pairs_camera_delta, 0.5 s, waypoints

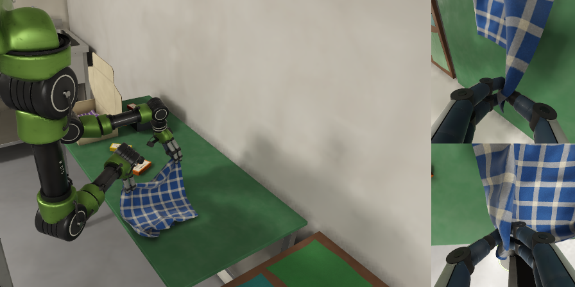R -340 172 1519, 3 74 67, 58 53 -62, 0, tips 0 -5 145, 12 4 147, -12 4 146. L -163 66 1639, 47 86 19, -54 10 84, 0, tips 0 2 145, 12 -5 147, -12 -2 147. Base. Camera 1071, 9 -85 -52

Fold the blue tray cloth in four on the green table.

R: position x=-7 y=+0 z=+12 rotation rx=-2.4 ry=-0.4 rz=+0.1 thumb thumb_x=+0 thumb_y=+28 thumb_z=-19 index index_x=+0 index_y=-24 index_z=-14 middle middle_x=+0 middle_y=-22 middle_z=-12 | L: position x=-9 y=+3 z=+16 rotation rx=-1.8 ry=+0.5 rz=+0.2 thumb thumb_x=+0 thumb_y=-28 thumb_z=-19 index index_x=+0 index_y=+25 index_z=-13 middle middle_x=+0 middle_y=+23 middle_z=-14 | base forward=+0 left=+0 turn_left=+0.0
